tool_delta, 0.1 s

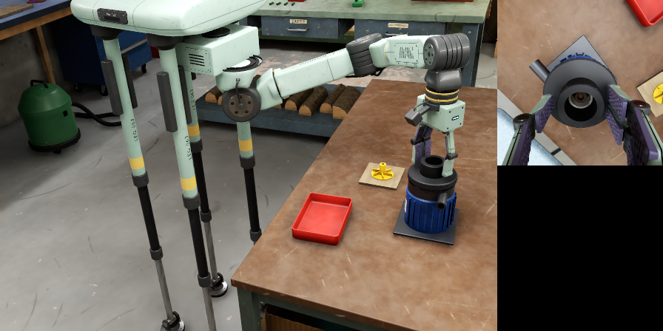R 359 584 975, 0 100 0, -44 0 90, 66. Base. Camera 752, -4 50 87, 100 8 0

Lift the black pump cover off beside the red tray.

R500500501500500558500 B500500500
